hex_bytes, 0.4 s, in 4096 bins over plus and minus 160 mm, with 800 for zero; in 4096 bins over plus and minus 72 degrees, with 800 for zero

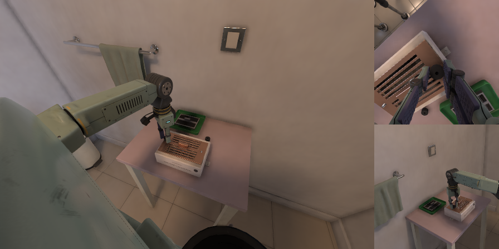R -92 449 403, 0 100 0, -51 0 86, 25. Base. Camera 555, 0 68 73, 100 0 0

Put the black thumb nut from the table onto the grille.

7FF7FE84D800800800D19800800800
